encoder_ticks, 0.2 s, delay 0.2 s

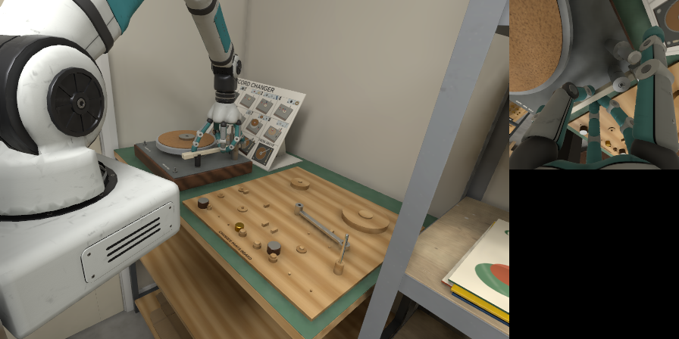R joints -16 45 85 0 50 127, 653 167 99, 0 0 -100, -37 -93 0, 9, tips 0 -12 146, 100 -33 140, 7 11 145, -7 11 146, -89 -29 145. Torso joints 755. Base. Camera -91 -349 436, 81 43 -41, 50 -86 8
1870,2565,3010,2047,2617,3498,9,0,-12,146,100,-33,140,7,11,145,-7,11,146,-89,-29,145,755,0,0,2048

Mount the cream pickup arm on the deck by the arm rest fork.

1870,2567,3008,2047,2617,3497,12,0,-13,146,100,-32,140,9,12,146,-8,12,146,-89,-29,145,755,0,0,2048
